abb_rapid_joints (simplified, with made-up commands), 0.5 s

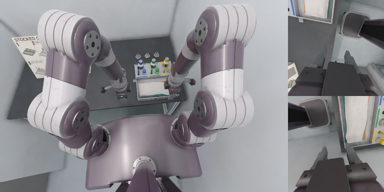R joints 0 6 39 123 0 12 -91, 303 -189 193, -1 0 -100, 100 1 -1, 60. L joints -24 16 28 125 0 12 -66, 305 78 192, 0 0 -100, -100 0 0, 60. Torso joints 805. Base. Head -6 66. Camera 1 -6 857, 40 -4 -91, -10 -100 0
T_ROB_R: MoveAbsJ [0.0,5.7,39.2,123.1,0.5,12.3,-90.8], v10, fine, tool0;
T_ROB_R: g_MoveTo 60.0;
T_ROB_L: MoveAbsJ [-24.2,15.6,27.7,124.7,0.4,11.9,-66.3], v10, fine, tool0;
T_ROB_L: g_MoveTo 59.6;
Set_torso [805.0];
Set_base [0.0,0.0,0.0];
Set_head [-5.7,65.9];

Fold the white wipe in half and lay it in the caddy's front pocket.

Stop;
